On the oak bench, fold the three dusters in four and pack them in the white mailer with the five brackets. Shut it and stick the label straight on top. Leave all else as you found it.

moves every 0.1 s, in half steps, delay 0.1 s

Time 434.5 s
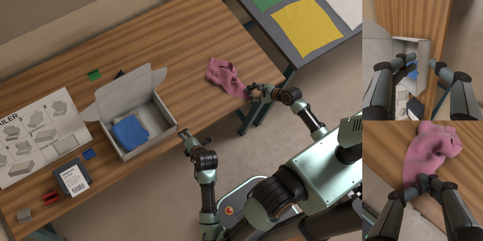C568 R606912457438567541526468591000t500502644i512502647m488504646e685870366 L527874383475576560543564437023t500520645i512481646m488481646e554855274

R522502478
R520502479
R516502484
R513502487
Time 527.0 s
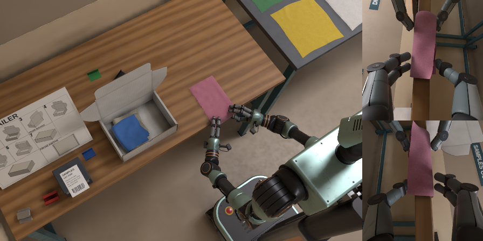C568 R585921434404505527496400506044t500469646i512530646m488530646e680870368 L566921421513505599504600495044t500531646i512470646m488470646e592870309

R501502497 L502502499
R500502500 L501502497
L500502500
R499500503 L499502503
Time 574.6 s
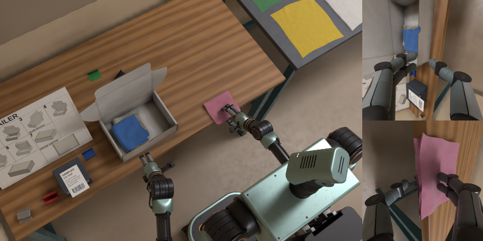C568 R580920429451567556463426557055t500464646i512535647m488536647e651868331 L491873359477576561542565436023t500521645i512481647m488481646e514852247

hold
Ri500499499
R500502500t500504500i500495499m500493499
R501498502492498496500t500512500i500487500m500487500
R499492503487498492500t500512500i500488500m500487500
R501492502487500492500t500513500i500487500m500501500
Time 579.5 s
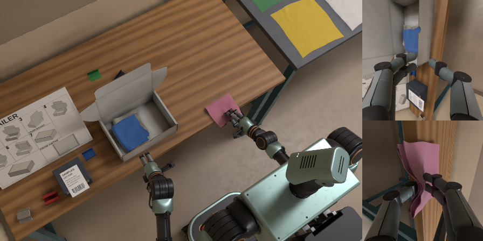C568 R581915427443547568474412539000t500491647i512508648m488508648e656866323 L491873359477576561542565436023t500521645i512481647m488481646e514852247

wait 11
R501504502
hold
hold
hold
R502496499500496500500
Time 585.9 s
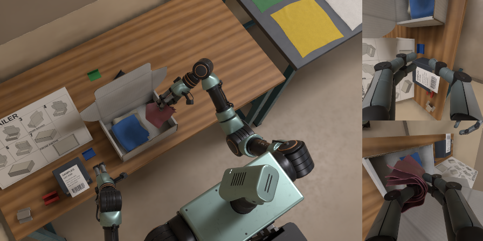C568 R497864413436567462438426474000t500494646i512507647m488507648e575856374 L442873346478576562541565436023t500521645i512481647m488481646e465852235

B517553499
R504498499500500500500 B515544499
B512536499
B508524499
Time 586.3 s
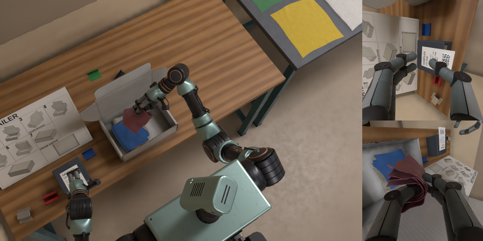C568 R479864408436567462438426474000t500494646i512507647m488507648e559856370 L423874342478576562541564436023t500521645i512481647m488481646e448852231

B504513500
hold
hold
R506498500
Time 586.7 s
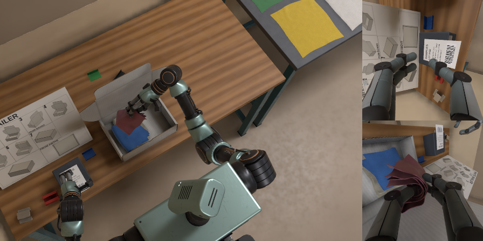C568 R474864407436567462438426474000t500494646i512507647m488507648e552856368 L419873340478576562541565436023t500521645i512481647m488481646e442852229

hold
hold
hold
hold
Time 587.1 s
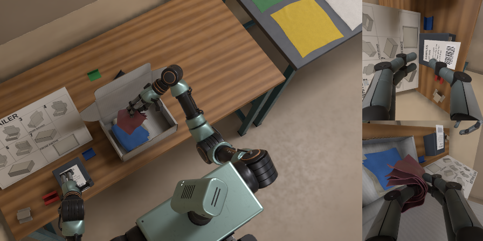C568 R475864407436567462438426474000t500494646i512507647m488507648e552856368 L419874341478576562541564436023t500521645i512481647m488481646e441852229

hold
hold
hold
hold
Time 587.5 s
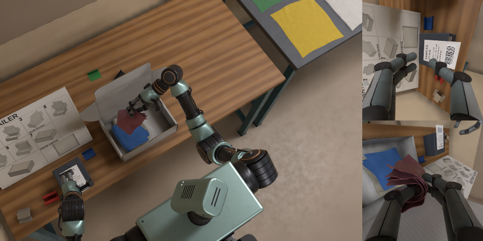C568 R475864407436567462438426474000t500494646i512507647m488507648e552856368 L419873341478576562541565436023t500521645i512481647m488481646e441852229

hold
hold
R499500498499498503500
R496504495497496505500
R489512491497492509500
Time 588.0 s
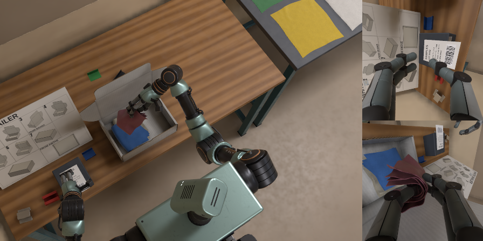C568 R475864407436566461439426474000t500494646i512507647m488507648e552856368 L419873341478576562541565436023t500521645i512481647m488481646e441852229

R484518489494490513500
R481524487490488516500
R481528487491486518500
R482532489491488518500
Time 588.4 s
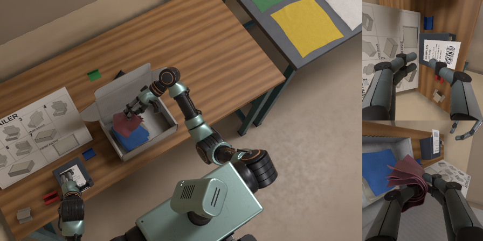C568 R471868405434559454447420473000t500494646i512507647m488507648e552856368 L419873341478576562541565436023t500521645i512481647m488481646e441852229

R484532490491494518500
R487534492491498518500
R490536495492500515500
R494536496494500513500
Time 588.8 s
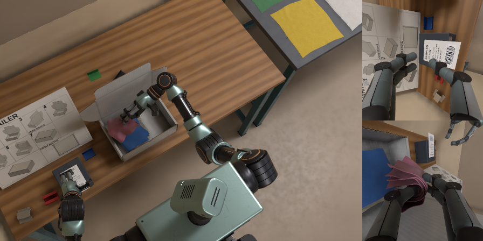C568 R467875402430547446459412476000t500494646i512507647m488507648e552856368 L419873341478576562541565436023t500521645i512481647m488481646e441852229

R497532497493500511500
R497522497494500508500
R497512499497502505500
hold
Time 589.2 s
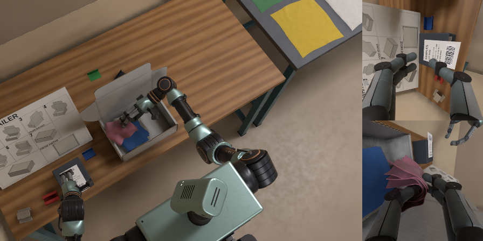C568 R465882402426538444467408481000t500494646i512507647m488507648e552856368 L419873341478576562541565436023t500521645i512481647m488481646e441852229

R503502497501500502500
hold
R502498499
hold
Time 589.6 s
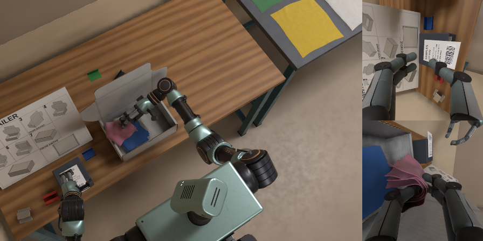C568 R465883402426537444468407481000t500494646i512507647m488507648e552856368 L419873341478576562541565436023t500521645i512481647m488481646e441852229

hold
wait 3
R504500499
R506504500
R508510499
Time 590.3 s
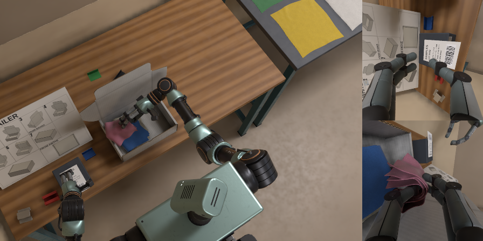C568 R465883402426537444468407481000t500494646i512507647m488507648e552856368 L419873341478576562541565436023t500521645i512481647m488481646e441852229

R512514498
R514516498
R516518499
R516518497499500498500
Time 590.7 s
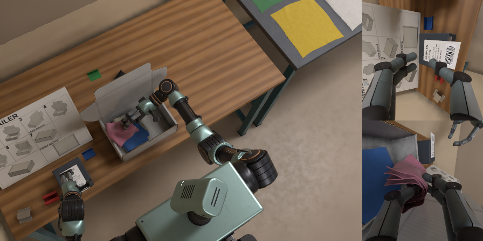C568 R467886402426537444468407481000t500494646i512507647m488507648e554857367 L419873341478576562541565436023t500521645i512481647m488481646e441852229

R516520497
R517520494501500497500
R518518492
R518516490503500497500
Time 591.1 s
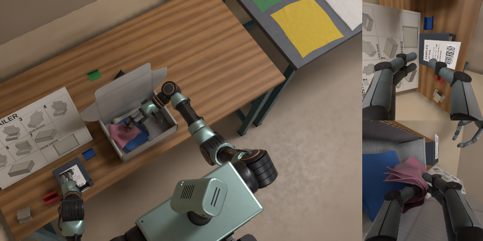C568 R471891401426539445466408481000t500494646i512507647m488507648e556859366 L419873341478576562541564436023t500521645i512481647m488481646e441852229

R518516490
R518516492503498495500
R519516494503498495500
R517516494504500492500
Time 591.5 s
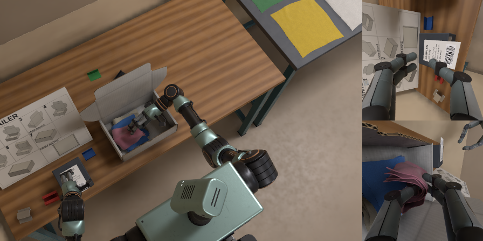C568 R474894399428542445464409479000t500494646i512507647m488507648e558860365 L419873341478576562541565436023t500521645i512481647m488481646e441852229

R516516497506500492500
R508512506508500491500
R502510514507500489500
R496510520506500487500
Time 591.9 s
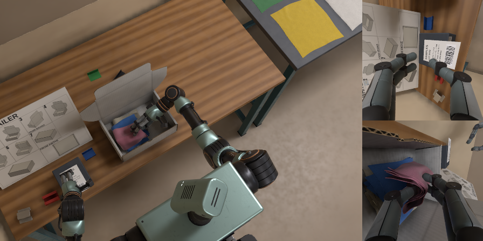C568 R476898400430548447458413475000t500494646i512507647m488507648e559861364 L419873341478576562541565436023t500521645i512481647m488481646e441852229

R494508525508500487500
R492506526508500487500
R494506521508500487500
R495504518508500487500
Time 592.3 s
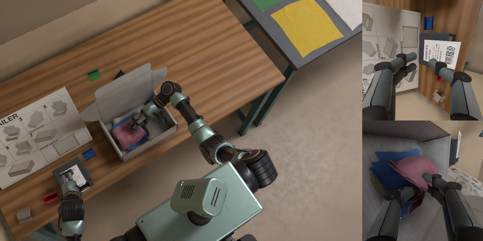C568 R475900405436557449450418471000t500494646i512507647m488507648e555858367 L419873341478576562541565436023t500521645i512481647m488481646e441852229

R495502516507500489500
R496502512504500492500
R498500507503500497500
hold
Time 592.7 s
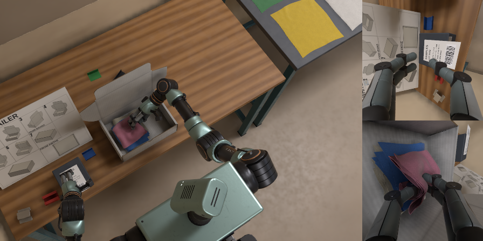C568 R474902408440563451445423468000t500494646i512507647m488507648e552855370 L419873341478576562541565436023t500521645i512481647m488481646e441852229

R502498499
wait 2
R502498499
hold
R502496499503498501500
R502494499508492506500
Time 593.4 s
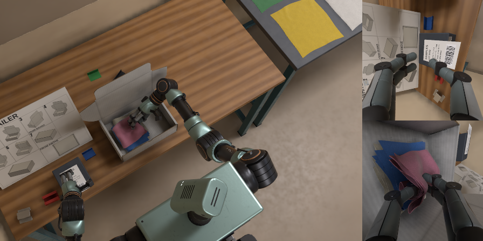C568 R473902409440564452445423467000t500494646i512507647m488507648e552855370 L419873341478576562541564436023t500521645i512481647m488481646e441852229

R500492500513486508500
R498492501518482511500
R499490503521478514500
R501490502522478516500
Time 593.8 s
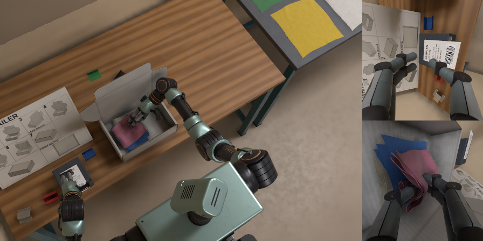C568 R473901409441565452452424456000t500494646i512507647m488507648e551854370 L419873341478576562541565436023t500521645i512481647m488481646e441852229

R501488502522476516500
R500490500522476516500
R498488501522476516500
R499490503522478516500
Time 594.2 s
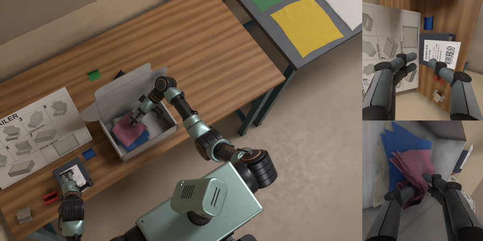C568 R473899409441566453470428437000t500494646i512507647m488507648e551854370 L419873341478576562541565436023t500521645i512481647m488481646e441852229

R499490503520480515500
R501492502514486510500
R502494499511490507500
R502496499506494504500
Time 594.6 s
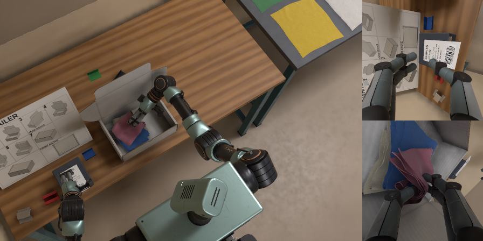C568 R472897410441567454487436424000t500494646i512507647m488507648e550854371 L419873341478576562541565436023t500521645i512481647m488481646e441852229

hold
hold
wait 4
R503496497
R504494494499502498500
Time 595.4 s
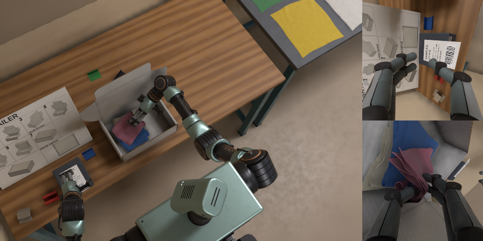C568 R472897410441566454489437423000t500494646i512507647m488507648e550854371 L419873341478576562541565436023t500521645i512481647m488481646e441852229

R508490491497504497500
R508486487497504497500
R513488483494506496500
R514492479494506496500
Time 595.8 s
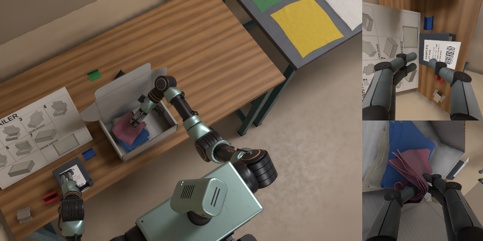C568 R473895408442567454486436425000t500494646i512507647m488507648e552856368 L419873341478576562541565436023t500521645i512481647m488481646e441852229

R517496475494506496500
R517500474495506497500
R515502476495504497500
R510502484495502497500
